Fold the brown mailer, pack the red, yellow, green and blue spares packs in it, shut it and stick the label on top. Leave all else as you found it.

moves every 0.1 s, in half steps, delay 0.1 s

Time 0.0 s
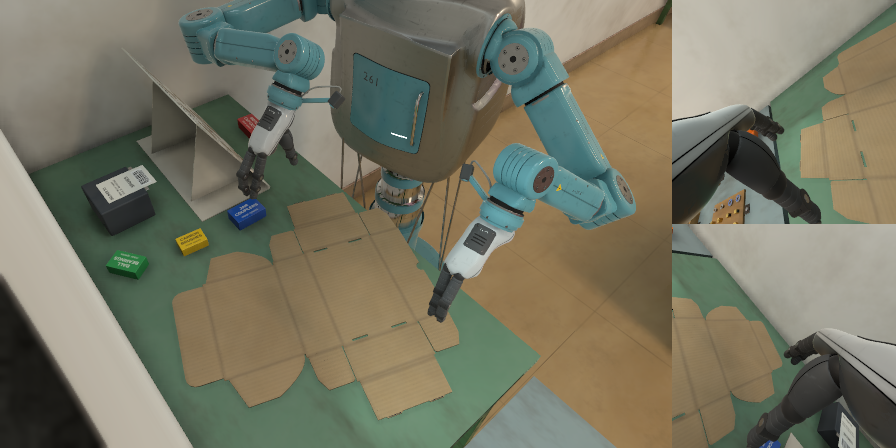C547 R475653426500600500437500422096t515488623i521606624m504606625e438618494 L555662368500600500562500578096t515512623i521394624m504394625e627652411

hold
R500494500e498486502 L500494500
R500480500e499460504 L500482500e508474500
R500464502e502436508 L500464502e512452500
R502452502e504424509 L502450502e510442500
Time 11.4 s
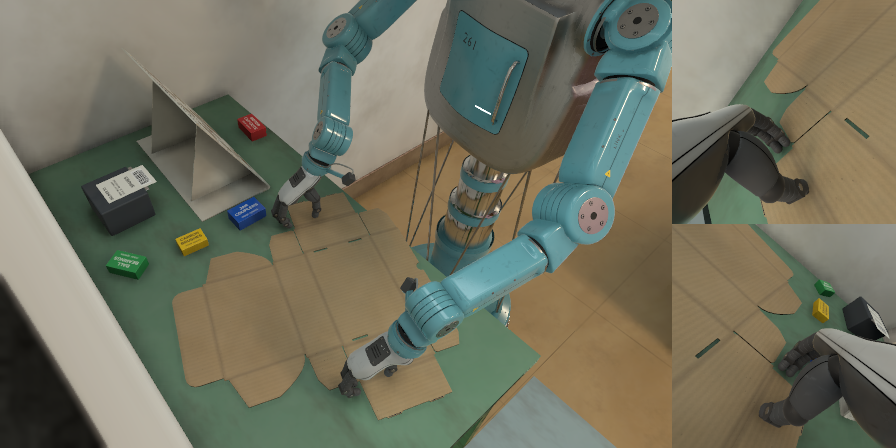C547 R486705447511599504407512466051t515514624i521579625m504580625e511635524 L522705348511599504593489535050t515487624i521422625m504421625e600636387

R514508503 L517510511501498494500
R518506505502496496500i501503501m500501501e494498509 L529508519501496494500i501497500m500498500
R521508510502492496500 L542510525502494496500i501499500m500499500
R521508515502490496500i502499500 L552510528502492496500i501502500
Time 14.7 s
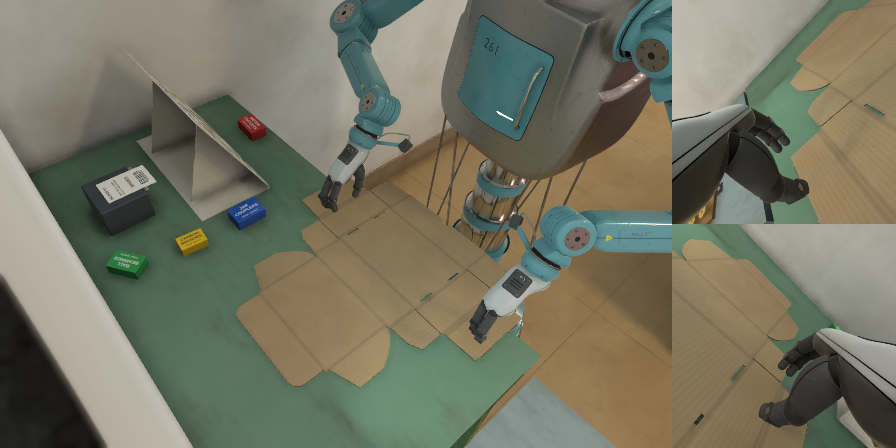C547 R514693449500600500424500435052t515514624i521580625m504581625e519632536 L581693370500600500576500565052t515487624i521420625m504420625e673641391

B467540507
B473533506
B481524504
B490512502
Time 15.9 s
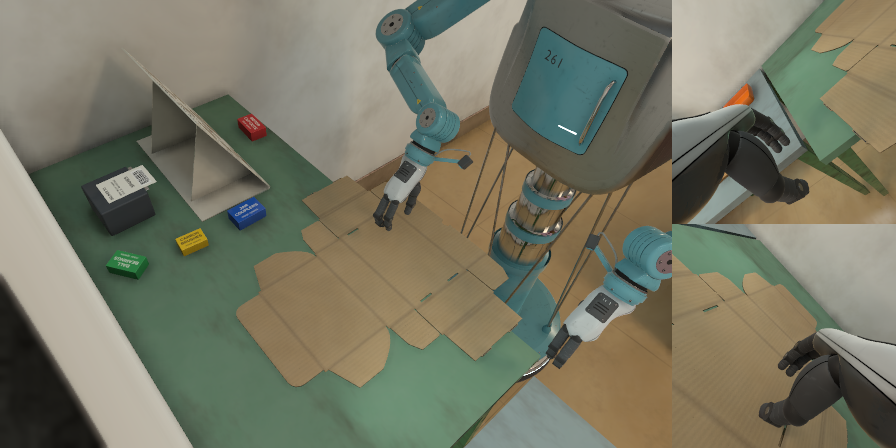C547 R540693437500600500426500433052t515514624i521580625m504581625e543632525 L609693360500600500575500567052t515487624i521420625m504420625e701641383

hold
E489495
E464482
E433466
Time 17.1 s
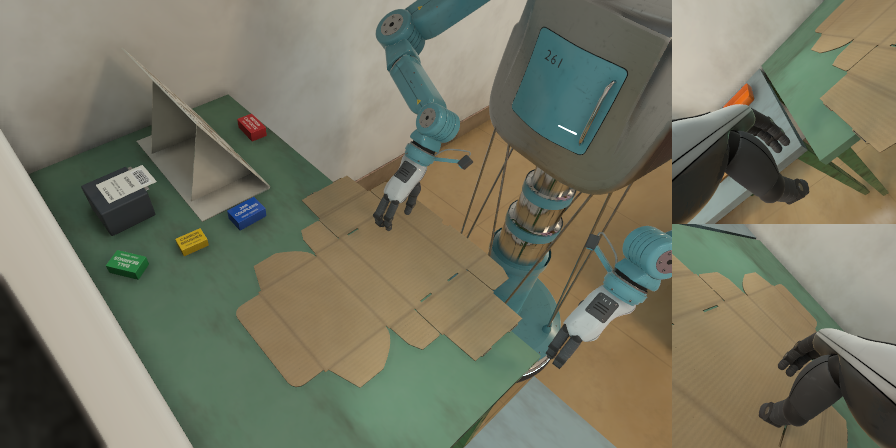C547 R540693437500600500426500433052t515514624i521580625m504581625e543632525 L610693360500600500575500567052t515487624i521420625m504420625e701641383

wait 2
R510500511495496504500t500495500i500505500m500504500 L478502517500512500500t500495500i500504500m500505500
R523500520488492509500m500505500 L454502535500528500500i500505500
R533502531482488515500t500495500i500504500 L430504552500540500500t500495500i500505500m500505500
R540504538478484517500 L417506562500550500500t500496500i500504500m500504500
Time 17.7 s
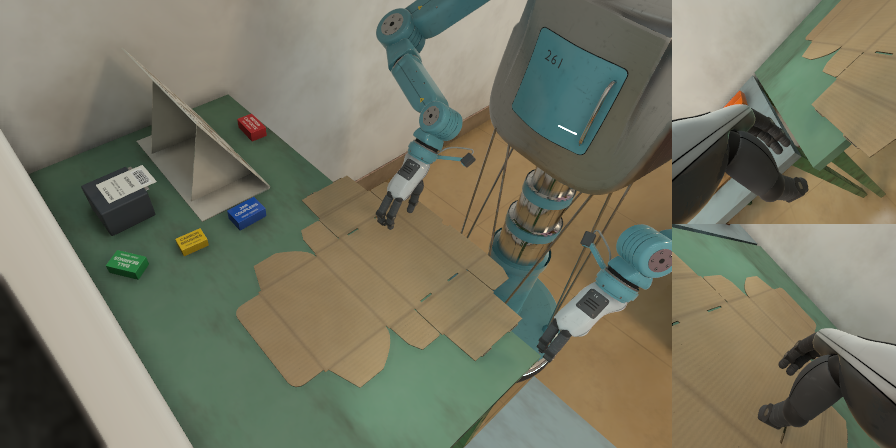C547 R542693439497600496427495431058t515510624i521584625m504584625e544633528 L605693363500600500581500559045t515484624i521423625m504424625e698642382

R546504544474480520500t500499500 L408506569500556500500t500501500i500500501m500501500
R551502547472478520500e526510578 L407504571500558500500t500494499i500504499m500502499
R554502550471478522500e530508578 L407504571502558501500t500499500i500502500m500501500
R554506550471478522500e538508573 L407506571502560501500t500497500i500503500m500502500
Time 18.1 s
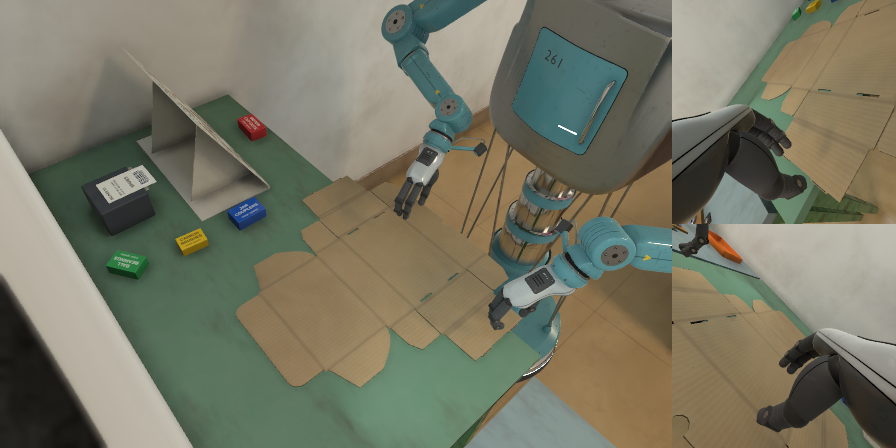C547 R551693447485596477439473425062t515508624i521585625m504585625e548636543 L587694377501600500597500524039t515481624i521426626m504427625e683645378

R551520544473480521500e542512562 L405506570502560501500t500492499i500506499m500503499
R547536535477482519500e540516542 L404504571502558501500t500500501i500499500m500499500
R534550518484488511500 L403506573502558501500
R516556500492494505500 L406510572500558500500t500504501m500498501
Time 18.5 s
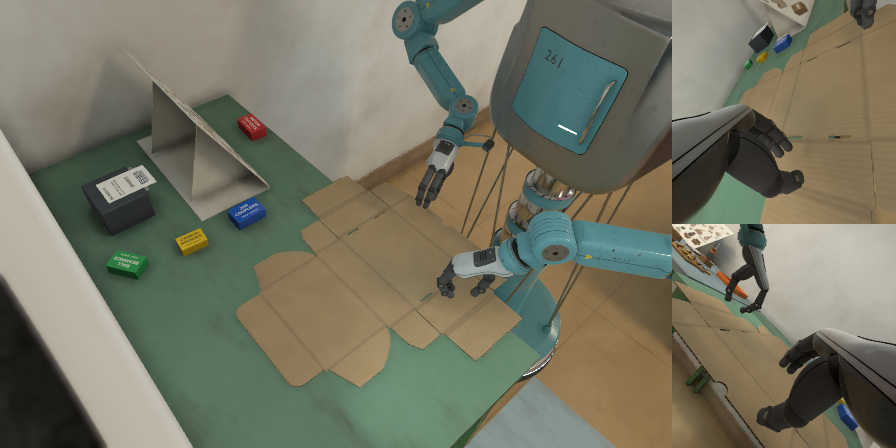C547 R562696455475587457456450425062t515508624i521585625m504586625e557639556 L567696392501600500598500481030t515475624i521431625m504429624e661646377

R496548486 L418528563499552502500i500499500
R484532479 L437546551501544503500
R477514477 L464554530502528501500
R475498479 L486550512
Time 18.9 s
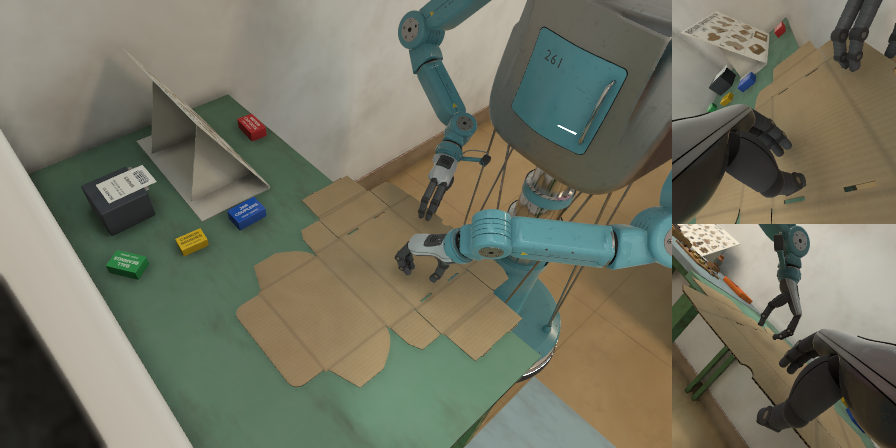C547 R562706453474585453460447426062t515508624i521585625m504586625e560643553 L550701406500600500584500446037t515479625i521428625m504427625e639644383

R480474483504504498500 L498532503499502502500
R483450485508508495500e474482494
R474438480511512493500 Lt499496499
R467436473514512492500t500505500 Lt499495499
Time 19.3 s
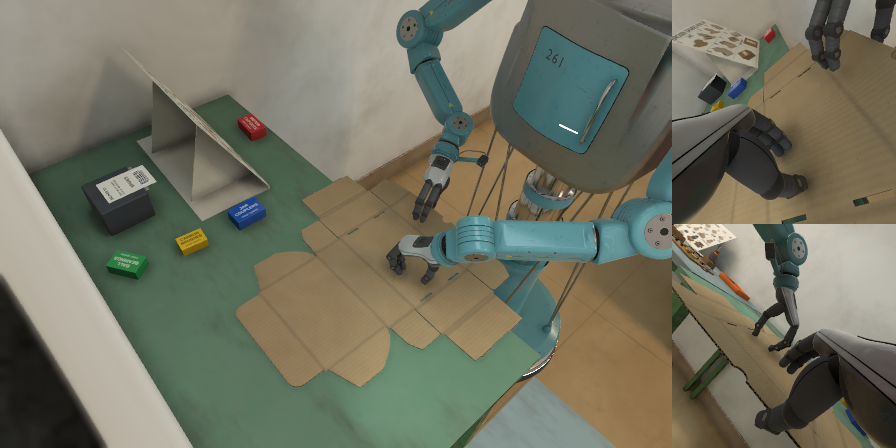C547 R559701450475586456457449425066t515504624i521585625m504586625e557642551 L547705408500600499581500442040t516482625i521428625m504428625e635643386

R459444467514512492500t500508500 Lt498494499
R452454460511512493500 Lt499494500i500501500m500501500
R446470454511512493500t500509501e467482450 L508526498t500491499i500503500m500502500
R441486451511512493500t500510501 Lt500486498i500507499m500504499
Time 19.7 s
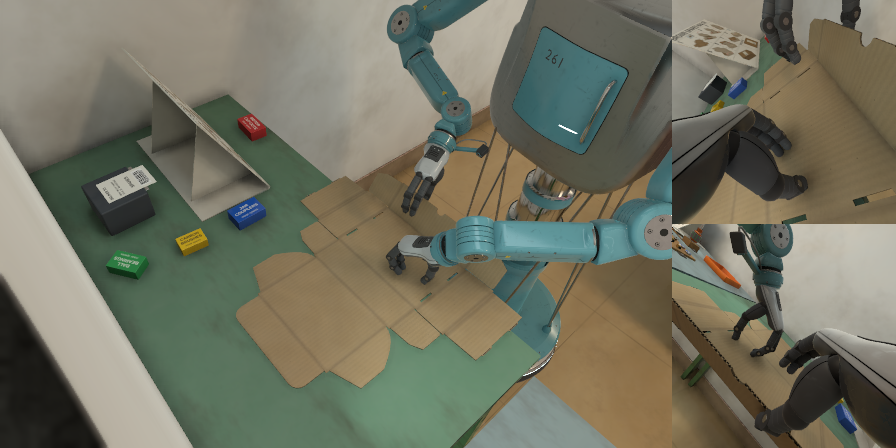C547 R551691445477591466447459426067t515503624i521585625m504586625e551638546 L547705408499600500581500442040t516483624i521428625m504428625e635644386

R439504450511512493500t500511501 Lt500485498
R440518453510512492500t501511500 Lt500486498
R447530460509510493500 Lt500488499
R462532470505508496500 Lt500493499i500499500m500499500
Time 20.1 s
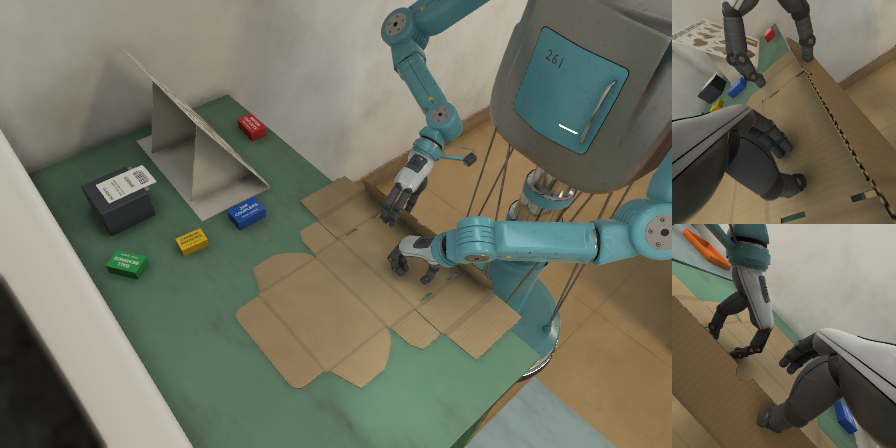C547 R540691436479595475439468428063t513507625i521585625m504586625e546636534 L548705408500600499581500442031t516479624i521433624m504431624e635644386

R493508496499506502500e504504493 Lt500495500i500498501m500498501
R521482524490504508500t503508500e507506527 Lt500496500i500497501
R538476550486506512500t503507500e519512555 Lt500497500i500496501m500498501
R543478572485508514500e526514571 Lt500498500
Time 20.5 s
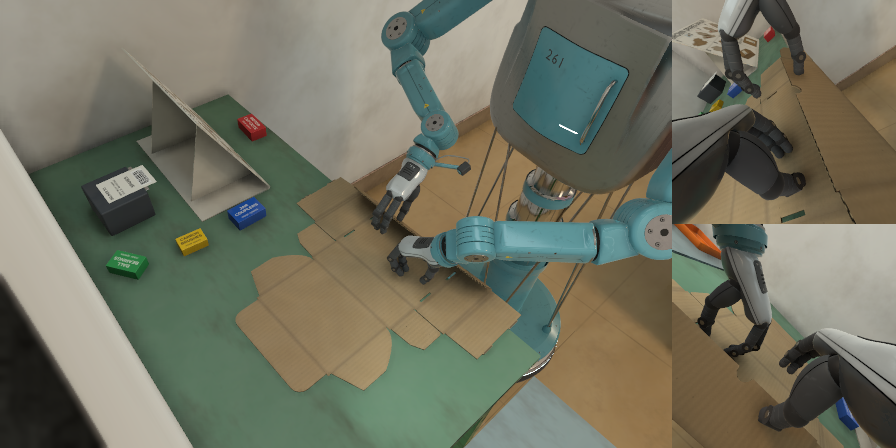C547 R538692435478595476436467430059t514511624i521585625m504586625e547637533 L547705408500600499581500442032t516479624i521434624m504431624e635643386

R536484589488508512500t501501500e524504581 Li500495501
R525490599493508508500t500499500e521490587 Lm500497501
R518488608499510502500t499496500e516474591 Lt499499501
R515486613504510498500t499494500e512460590
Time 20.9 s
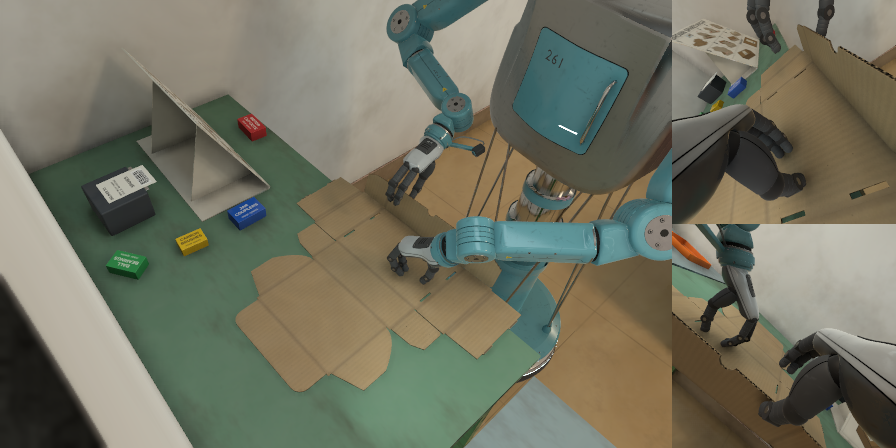C547 R546688452469590470435457437056t516514624i521585625m504586625e552637549 L547705408500600499581500442032t516479624i521433624m504431625e635644386

R509494610507508492500
R505504598508506491500
R502508580508506491500 Li500497501
R501510561507506492500
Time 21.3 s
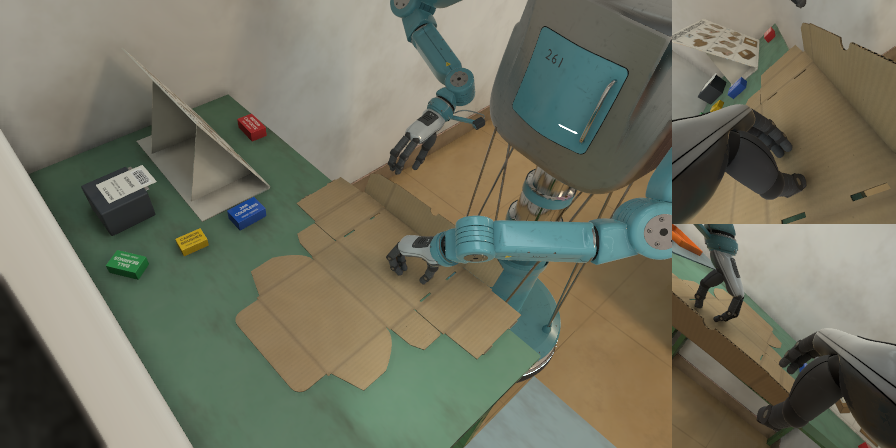C547 R549687475471592475430462440061t516509624i521585625m504586625e554628567 L547705408500600499581500442035t515480624i521431625m504429625e635643386

R499508534
hold
hold
R498500499
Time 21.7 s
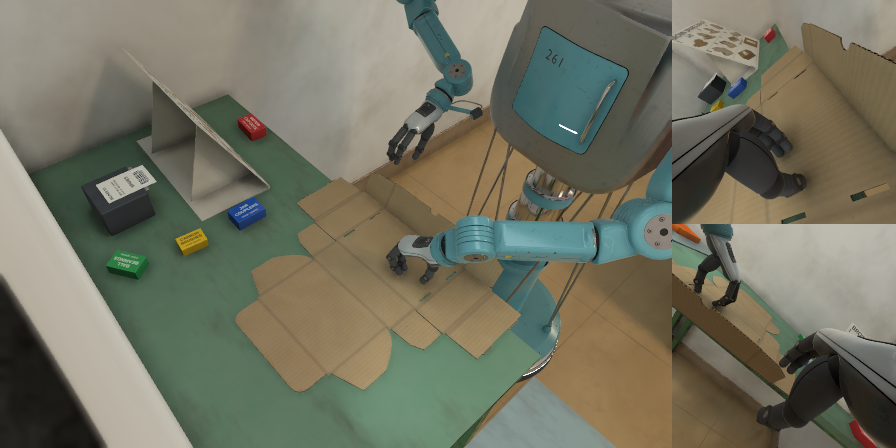C547 R549688483474594478427466441062t515509624i521585625m504586625e556623572 L547705408500600500581500442035t515480624i521431625m504429625e635643386

hold
R491516499
R482540499500496500500
R470556496500494500500
R461560491500494500500e492512482
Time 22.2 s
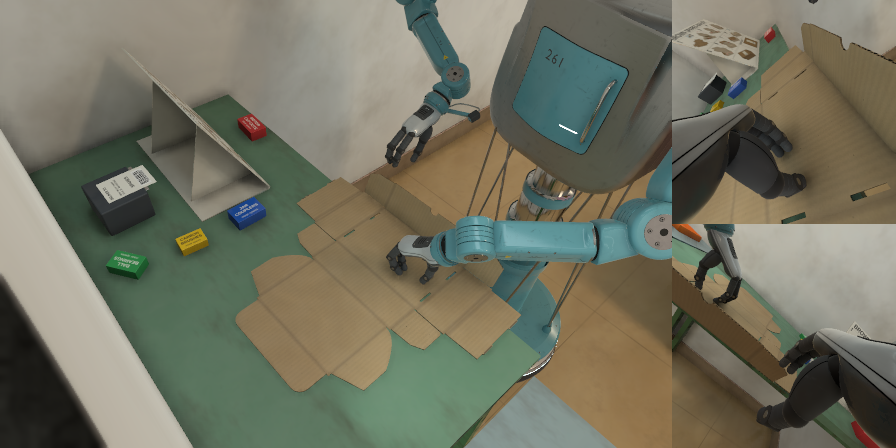C547 R548691483474594478428465440062t515509624i521585625m504586625e556624572 L547705408500600500581500442035t515480624i521431625m504429625e635643386

R452544479
R445516463501498498500
R446498450505500496500
R448490439507500492500
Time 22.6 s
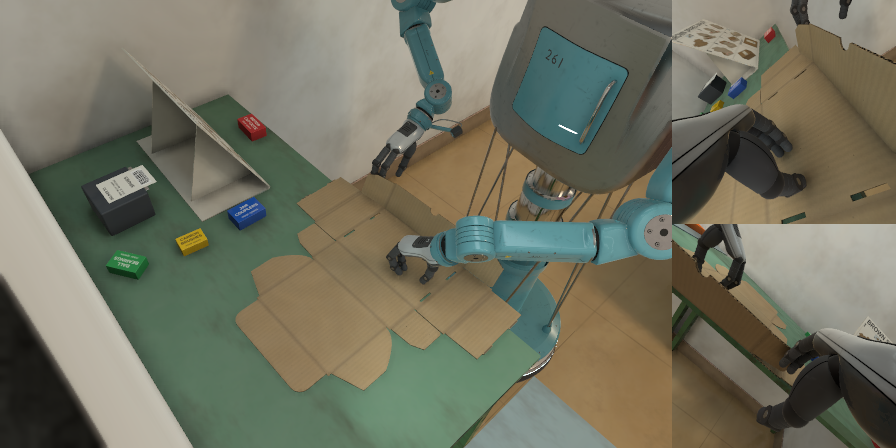C547 R539700479474594477430466438061t515509624i521585625m504585625e554627567 L547705408500600499581500442035t515480624i521431625m504429625e635644386

R461490433510500487500
R478490427513500487500e463504432
R502488427514500485500i500502500
R525484431516500484500i501502500
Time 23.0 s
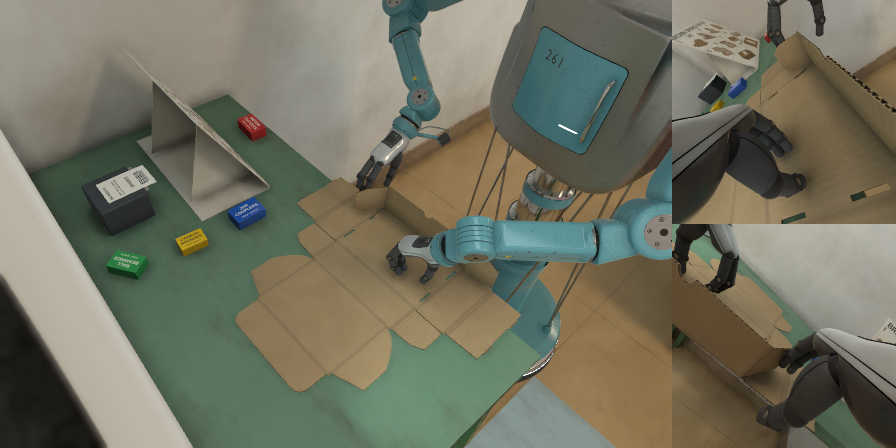C547 R531698466482597483427475436061t515509624i521584626m504585625e547628556 L547705408500600499581500442035t515480624i521431625m504429625e635644386

R544484445515500483500i501502500
R559484463515498483500
R563488479514498485500
R559494491512500488500e497506470
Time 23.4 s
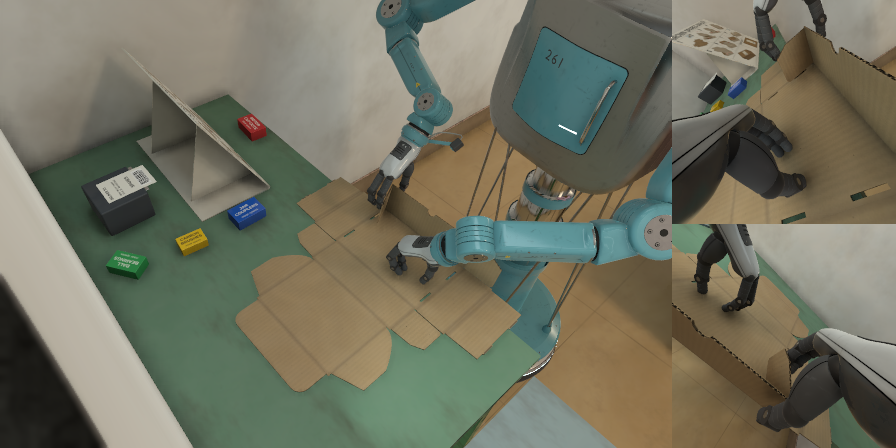C547 R540695455493600494426491434062t515508624i521586626m504585625e544630544 L547705408500600500581500442035t515480624i521431625m504429625e635644386

R530496501510498492500
R486494508505494496500
R453494509501498498500
R443498506497506501500
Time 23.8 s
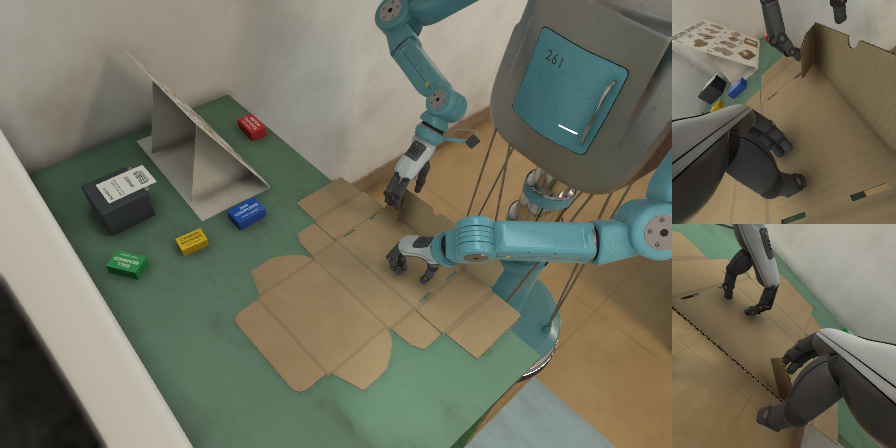C547 R546693455499600500427499432063t515508624i521587626m504585625e542629541 L547705408500600500581500442035t515480624i521431625m504428625e635644386

R451504497496516502500
R464510490498524503500i500499500
R475510487498526503500
R479510488497524505500
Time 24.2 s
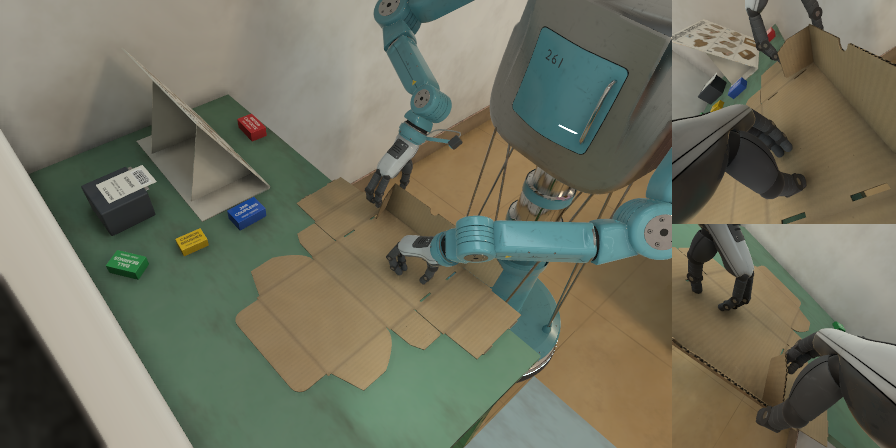C547 R537693455498600498420497440063t515508624i521586626m504585625e542629541 L547705408500600499581500442035t515480624i521431625m504429625e635644386

R491504488497512505500
R510494487494494506500
R523486485492482509500t500502500
R527482486494478510500e497494505
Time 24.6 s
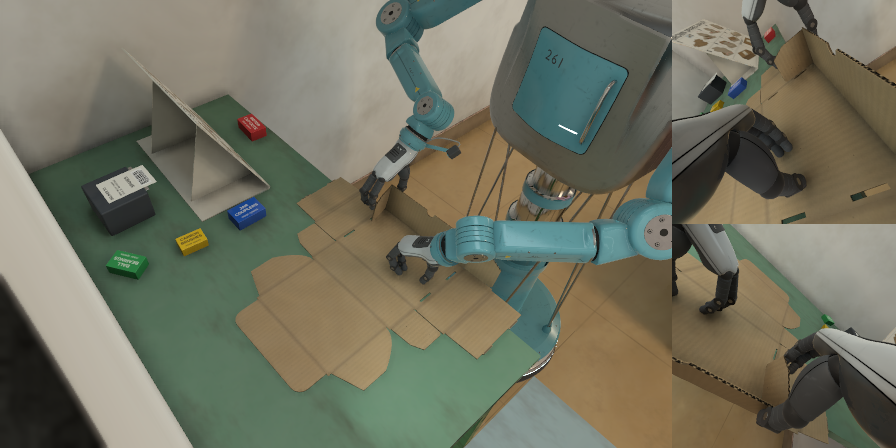C547 R535694453494600496416493447064t515507624i521586626m504585625e543631538 L547705408500600500581500442035t515480624i521431625m504429625e635644386

R525480482495474509500e492488505
R519476479494470506500i499499500e489482507
R513472478495466504500
R507468476496464502500
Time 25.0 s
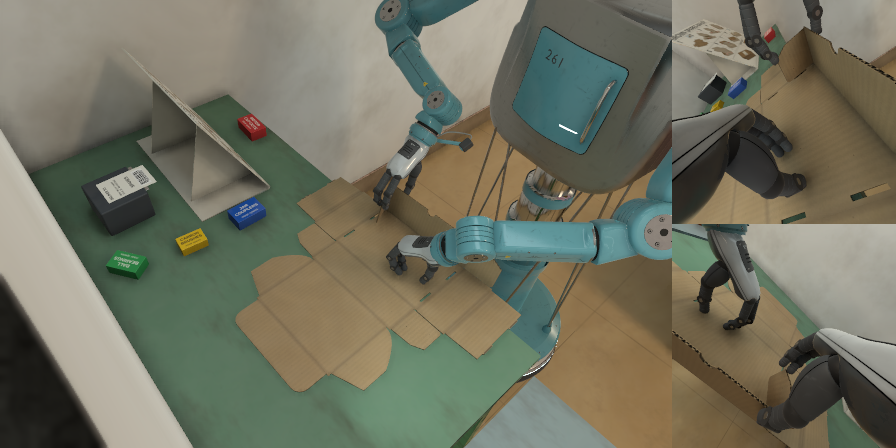C547 R541689449489599490428485432063t515508624i521586626m504586625e542629540 L547705408500600500581500442035t515480624i521431625m504428625e635643386

R502468473496462502500
R498470468497464501500i501500500
R488478461497474501500t500499500
R476492454
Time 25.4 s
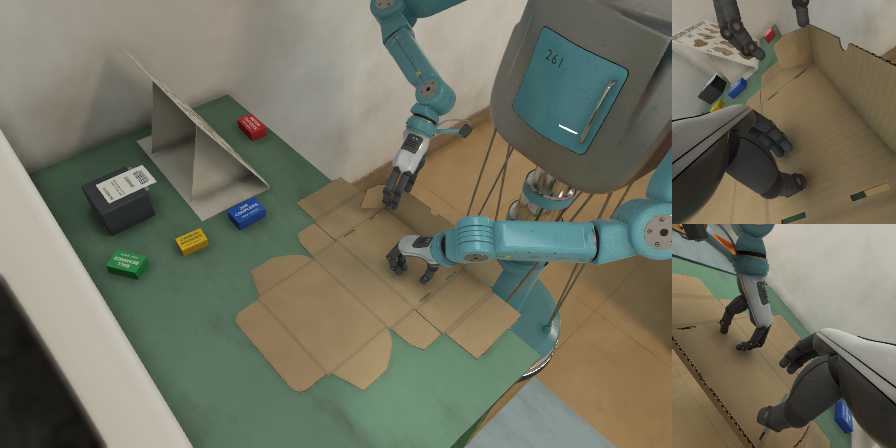C547 R542682444490598484449481416062t515509624i521585626m504586625e539623540 L547705408500600499581500442035t515480624i521431625m504429625e635644386

R474502461500496500500
R484502479
hold
hold
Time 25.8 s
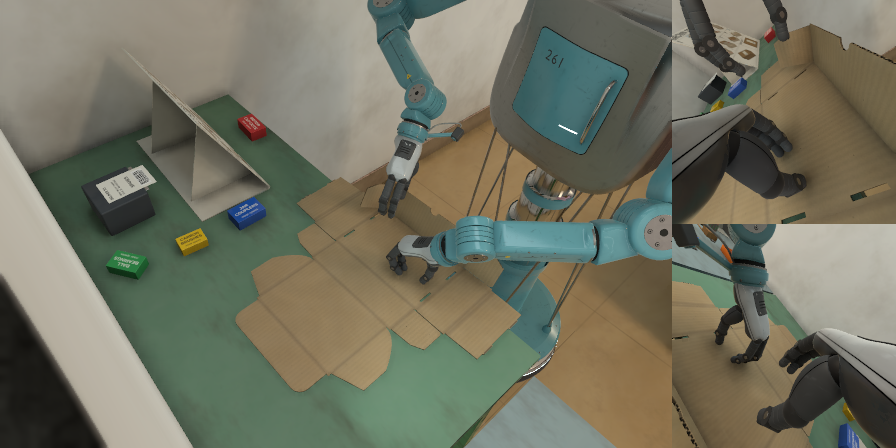C547 R538681436490598483454481413062t515508624i521585626m504586625e537622535 L547705408500600500581500442035t515480624i521431625m504429625e635644386

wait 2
R497504498
R496506500
R497504498
hold
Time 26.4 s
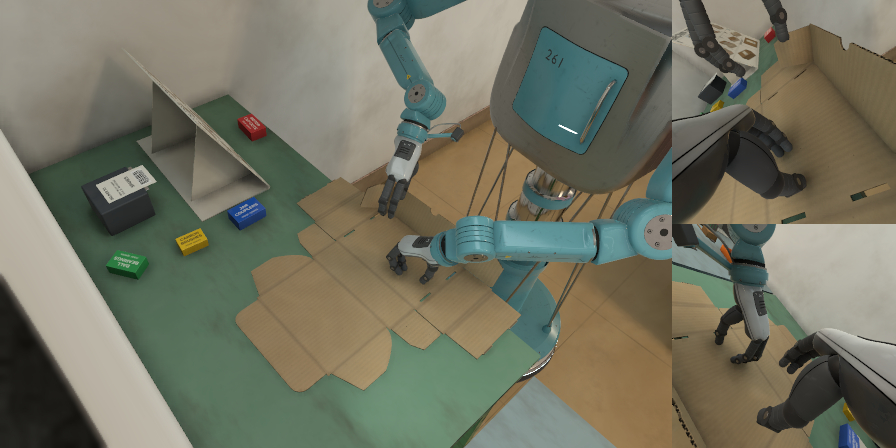C547 R538681436491598483454481413062t515508624i521585626m504586625e537622535 L547705408500600500581500442035t515480624i521431625m504429625e635644386

hold
R497516498 L506498497t500499500i501496500m500498500
R497532498e505510496 L509470489502496504500t500503500i501492500m500494500
R498544499e509516493 L509448461507486516500t500509500i500489500m500491500
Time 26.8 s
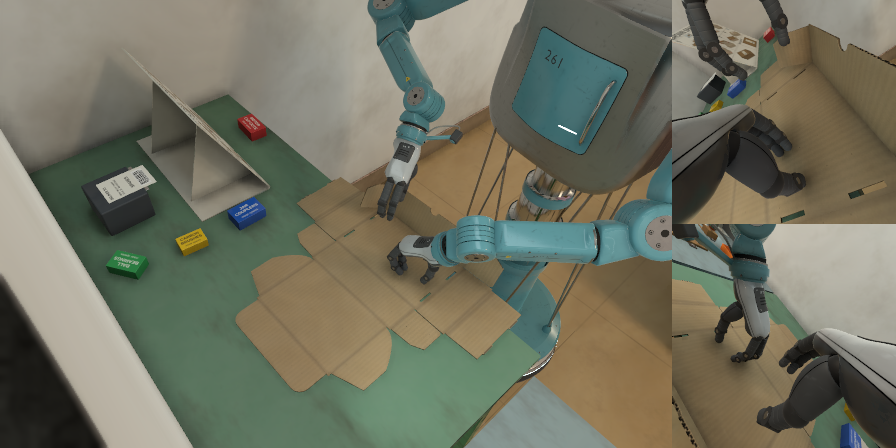C547 R537684436491598483454481413062t515508624i521585626m504586625e537623535 L548704408500600500581500442036t515479624i521428625m504427625e635644386

R502550501e513522494 L515446428511474529500t500510500i500490500m500491500
R503558502e516528493 L516462405513464538500
R500558500 L514476397515460541500
R500554500 L514482394515460541500
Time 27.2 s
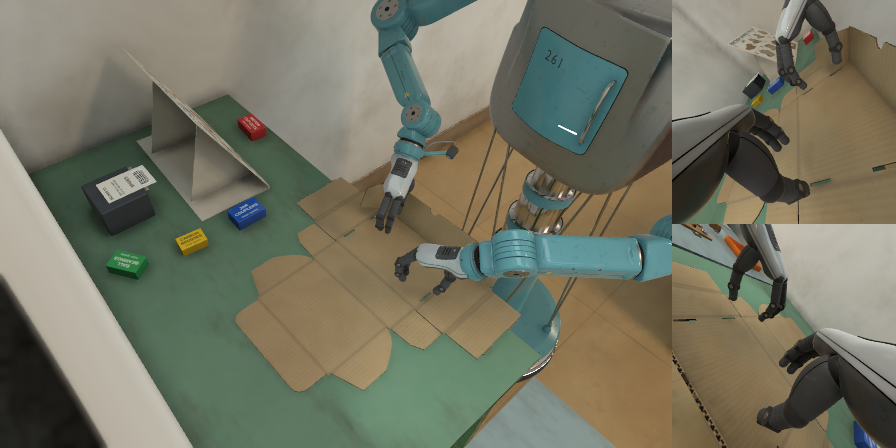C547 R538694436491598483454481413062t515508624i521585626m504586625e540627534 L549694393478598505589522460056t515489625i521417625m504417625e649645379

R500548500 L516486394514460543500
R502538501 L514502401513462540500
R502528501 L511522414510466534500
R501520503 L504542446507478520500
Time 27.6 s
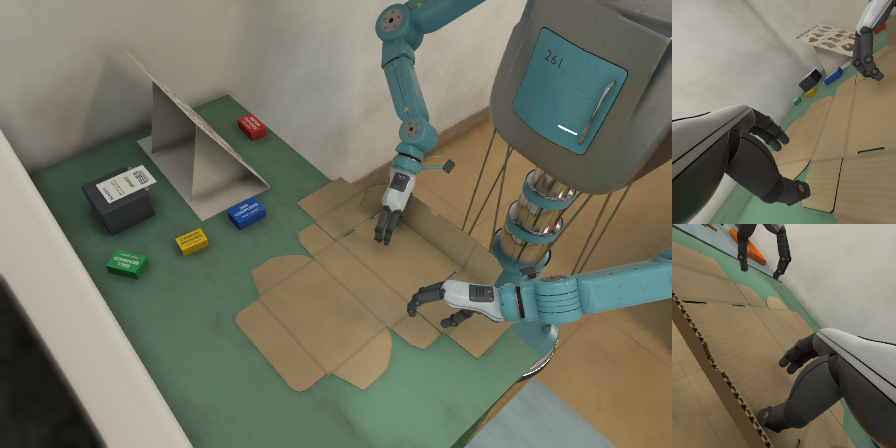C547 R538703436491598483454481413063t515508624i521585626m504586625e543632532 L551692372450586506585551488057t515489625i521417625m504417625e662647378

R502522504t501501500 L500552481502490508500
R501518503 L491536504
L484516511
L481502512
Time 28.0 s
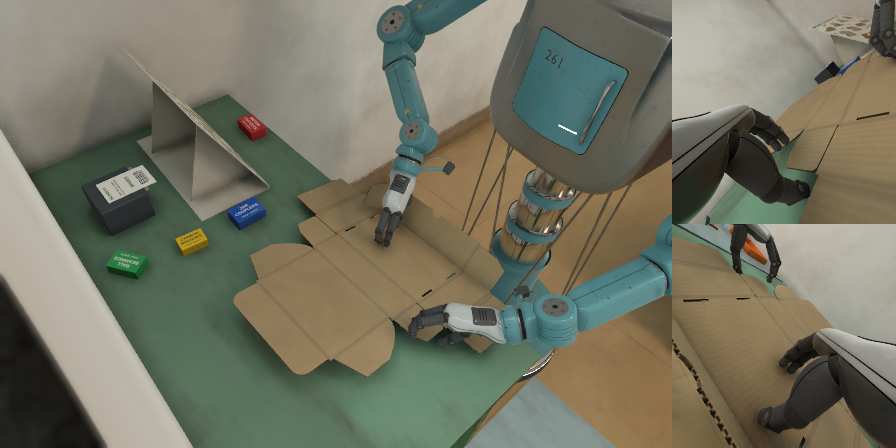C547 R538704436491598483454481413062t514508624i521585626m504586625e544633532 L550700368444583504583556495057t515489625i521417625m504417625e660652387

Rt502500501 L482502515
L480502514
R501518503501500498500 L481502512
R500518500508500495500 L488500509
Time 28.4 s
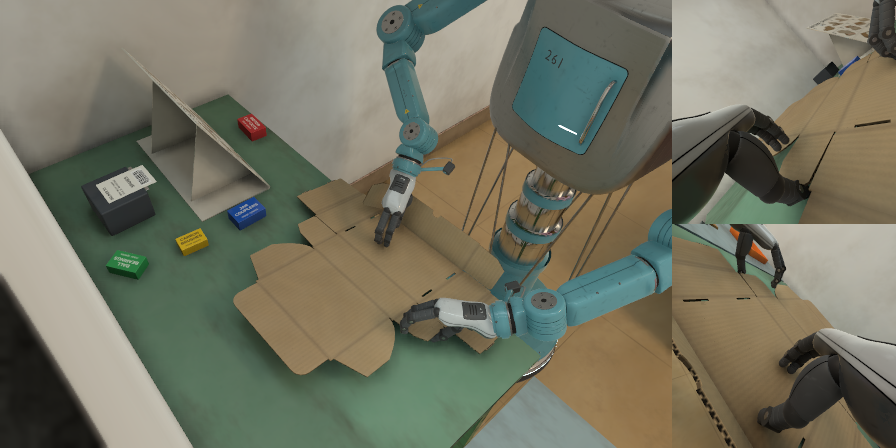C547 R538704436491598484454481413062t514508624i521585626m504586625e543633532 L546700371444583503583556495059t515491624i521417625m504417625e657653388

R498520496514500492500 Lt501498500
R497520494519500488500 L495500504t503497500
R497518494522500487500t503500501m501500501 Lt503496500
R499518495521500489500e488478453 Lt504496500
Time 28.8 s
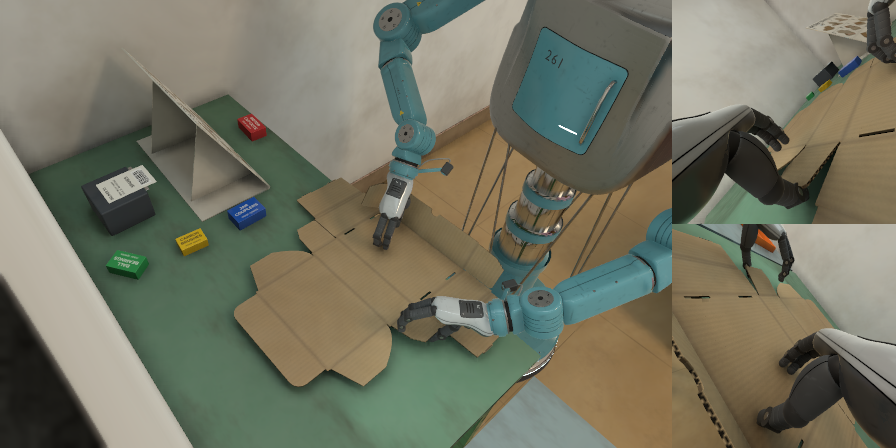C547 R537705435498600495453495412063t514507624i521585626m504584625e541629527 L546700371444583503583556495059t513491624i521417625m504417625e656653388

R499518495520500489500t503502501
R500518496520500489500t501499500
R502520497520500489500t499503499i500499500m500502500 Lt503498500
R502522501517500491500t499500499i500504500m500505500 Lt503499501
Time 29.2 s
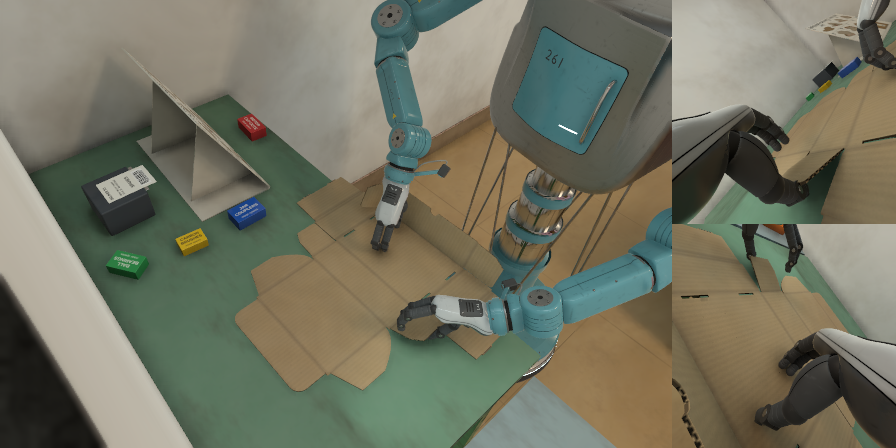C547 R537705434504600508453509412059t517507625i521581625m504581625e538624518 L545700372444583503583556495057t514489624i521417625m504417625e656653388

Ri501507501m500506501
Rt499499500i501509501m500508501 Lt503499501
Ri501510501
Ri501510501m500508501
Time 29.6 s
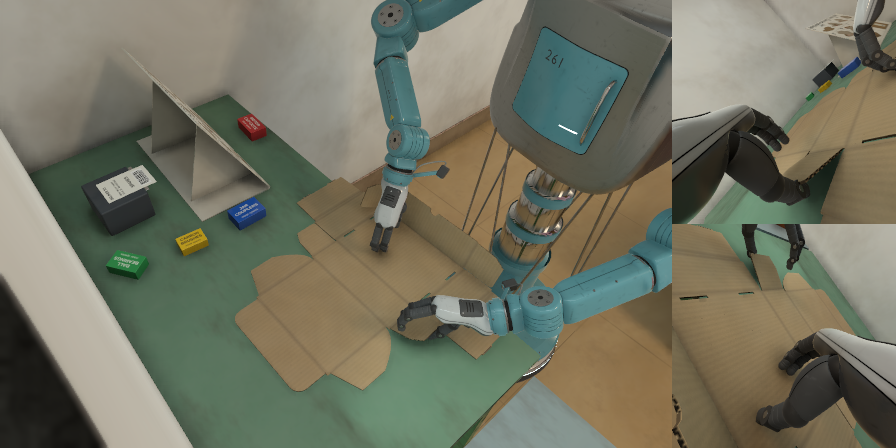C547 R537704433506599510453512413059t515508624i520580625m504583624e538622515 L546700372444583503583556495057t515489625i521417625m504417625e656653388

Ri501511501
Ri501512501m499508502 L494502503500508493500t501501500i500505500m500505500
Ri502513501 L488500509499520483500
Ri502514500 L483492513496528475500t500501499i500505500m500505500
Ri502515500 L484480516496532472500t501501500i500505500m500505500
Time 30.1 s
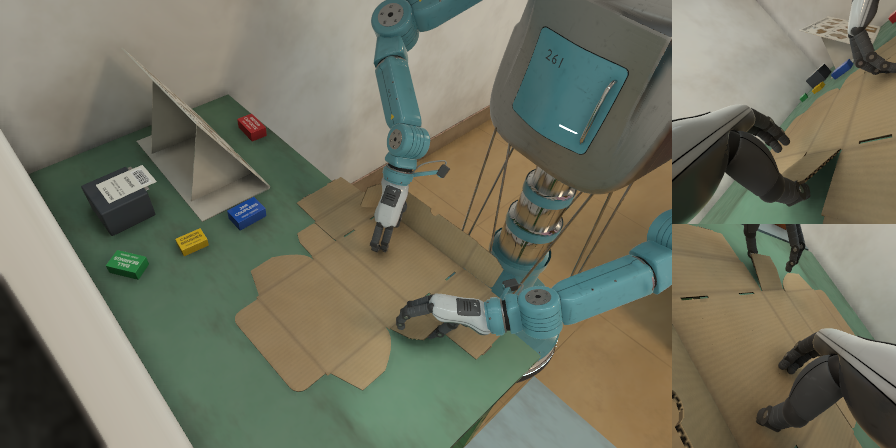C547 R537704433506599510453512413060t515508625i520581626m504585625e538622515 L545700373449586506585551489055t514491625i521421625m504421625e654650385

L482474519494534471500t501500500i500505500m500505500
Ri503516499m499507501 L480478523491532472500i500505500m500505500
Ri503517499 L478484526490532473500i500504500m500505500
Ri503518499 L476490530488534472500i500504500m500505500
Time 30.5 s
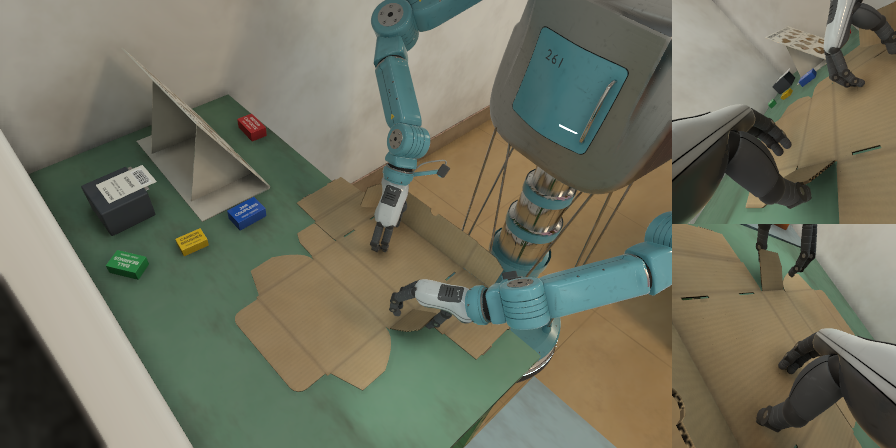C547 R537704433506599510453512413061t515508625i520581626m504586625e537622516 L543696378469595511588533466051t515492624i521427625m504427625e644642377

L477494528487534474500i500504500m500505500
Ri503518499 L479498525485532475500i500504500m500505500
Ri503519498 L484500519485530477500i500504500m500505500
L490502513486528480500i500504500m500505500
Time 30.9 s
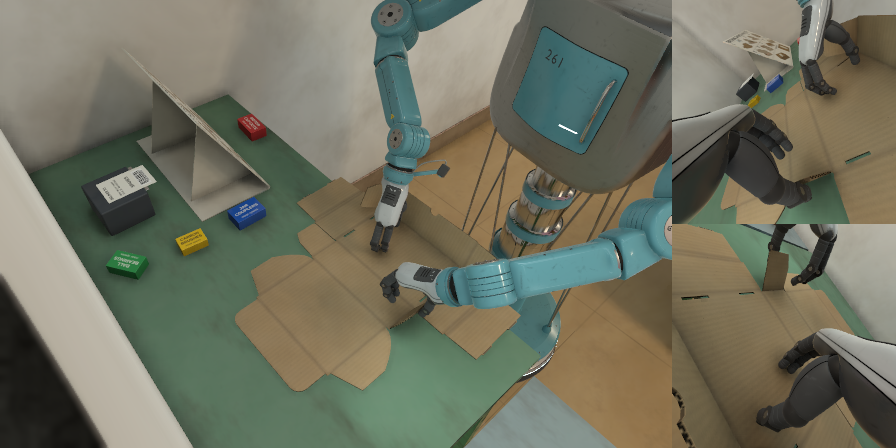C547 R537704434506599510453512413062t515508625i521582626m504586625e537622516 L539694384490599506581512443045t515493624i521432625m504433625e629634378

Ri503520498m499505502 L495504504489520487500i500504500m500505500
Ri502518498 L499504497i500504500m500505500
L501502494i500504500m500505500
L504502493i500505500m500505500
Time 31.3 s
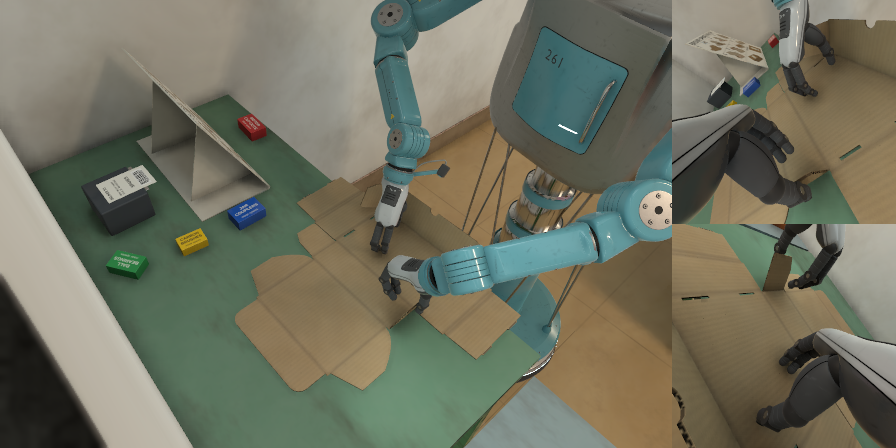C547 R537704433506599510453511412065t515508625i523589625m504586625e537622516 L539694385500600499573500431039t515492624i521437625m504439625e621629381

Ri500510498 L501502494i500505500m500505500
R503526506i499505499m501507502 L501502494i500505500m500505500
Ri499501500m501507502 L501502494i500505500m500505500
Ri498497501m501508502 L503502495i500505500m500504500
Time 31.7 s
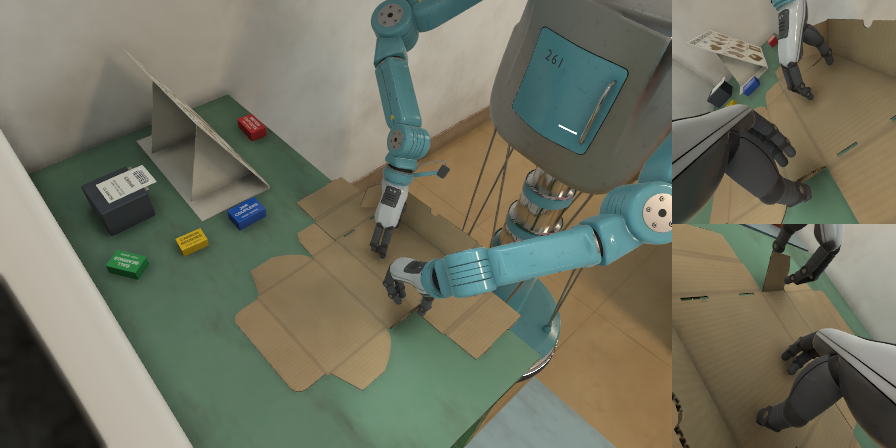C547 R537704433505599510453511412068t515508625i523598624m503584625e538623515 L540694384500600500573500431033t515492624i521442625m504445626e622629381

Ri498495501 L503502495i500505500
Ri498492501m501509502 Lt500491500i500502499m500501499
Ri498490501 L500502496t501482499i499506497m500503498
Ri497488501 Lt502473496i499511494m500506496
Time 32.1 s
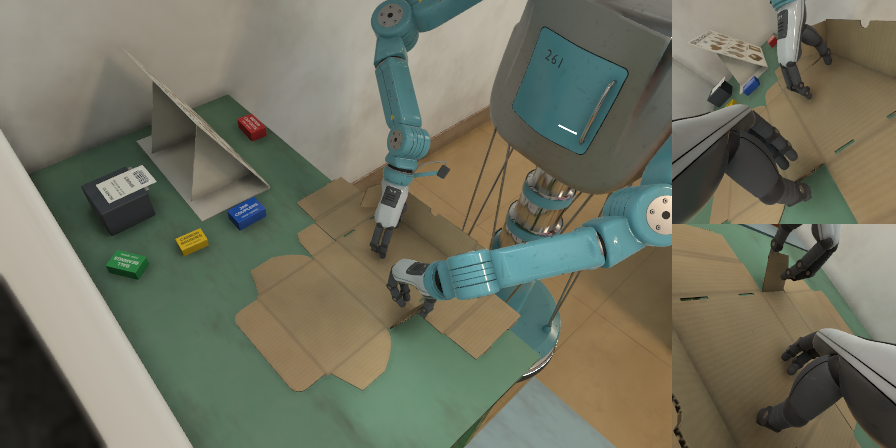C547 R537704433505599509453511412068t515508625i523597624m503584625e538623515 L541694384500600500573500431027t515490625i521448625m504449625e623629380

Ri497486501m502510502 Lt502471493i499514493m501508496
Ri497484501m502511502
Ri498483501 Lt501481493i498513495m501509497
Ri499484500m501512502
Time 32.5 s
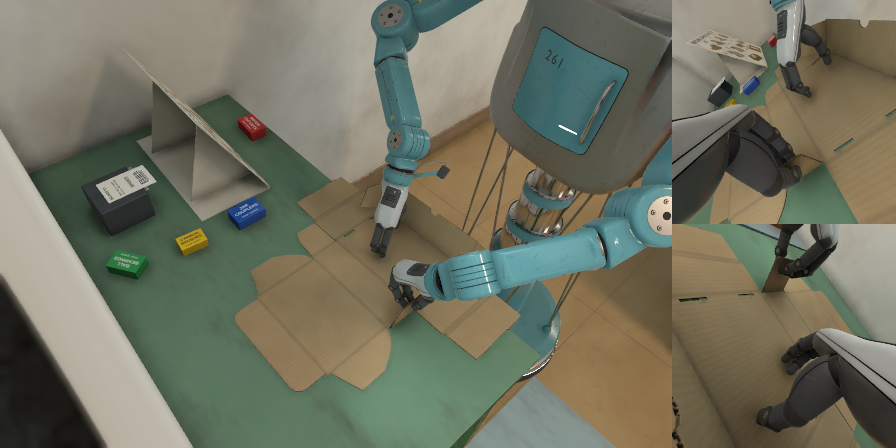C547 R537704433505599509453511412066t515508625i521593625m504584625e538623515 L541694383500600500573500431000t516469622i521457621m505454622e623630380

Ri500485500 Lt502479493i498515494
Ri500487500 Lt503475491
Ri500497500m500511502 Lt503473490i498512493
Ri501506501 Lm502506497
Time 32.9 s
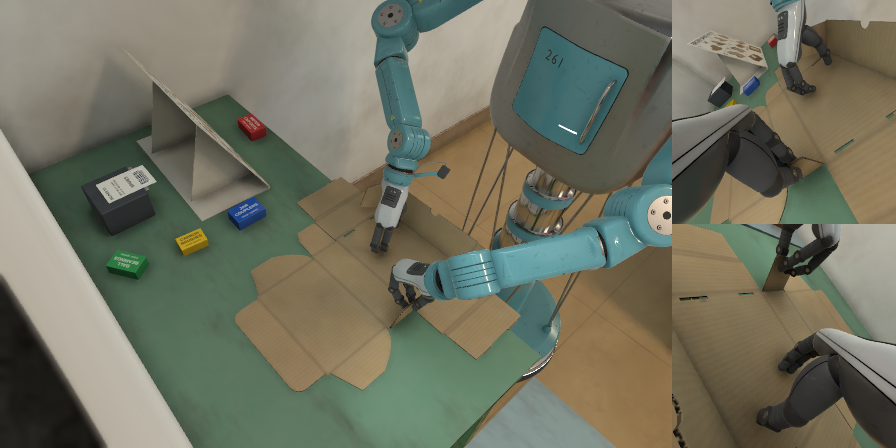C547 R537704433505599510453511413058t515508625i520577625m505585625e538623515 L541694383499600500573500431000t516471623i520460622m503457623e623629380

Ri501509500m500511502 L499502502500502500500
Ri501509500 L506498513497508505500
Ri501510500 L515496525493514512500
Ri501509501m499510503 L527498537487514518500
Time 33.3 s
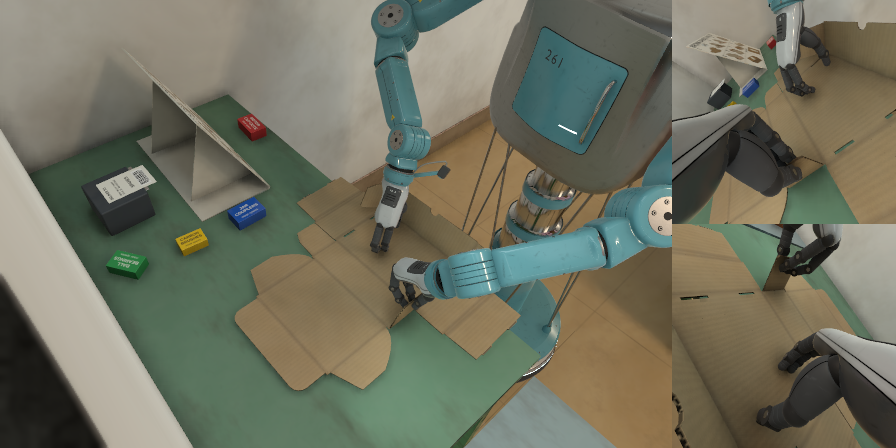C547 R537704433505599510453511413060t515508625i521580625m505586624e538623515 L541693384498600499571501430000t516470623i520459622m503457624e625630379

Ri501510501 L536504545482510519500e576526470
Ri501511500 L542514550480504518500
Ri501511500 L545526550480500518500t504474491i498514492
Ri501511499 L544538547480496518500
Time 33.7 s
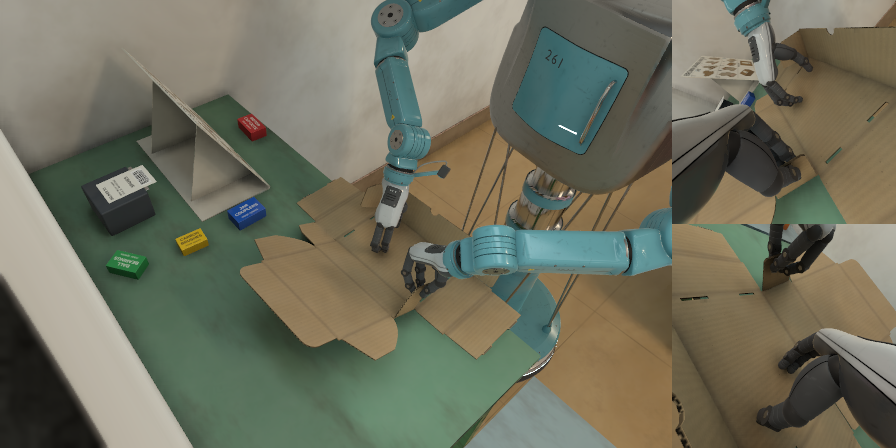C547 R537704433505599510453511412061t515508625i521582626m504586625e538622515 L547693391483598486566501425000t514470623i520458622m504457623e639635373

Rm499510502 L537546543480492518500
Ri500509499 L521544536485484514500
L505534526492476509500t507475491i498516491
Ri500504500 L493524519497470505500
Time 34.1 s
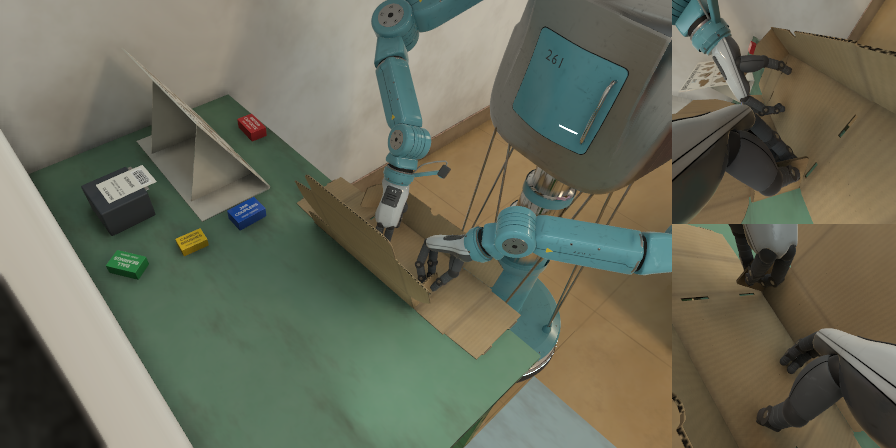C547 R537704433505599510453511412065t515508625i522589625m504586625e538623515 L554699399472591470571499429000t513470623i520458623m503457623e650643376

Ri500502501 L489516514500468500500
L487512511504468498500
Ri500501500m500509502 L484510507505468499500
Ri500499500 L483510506506468497500
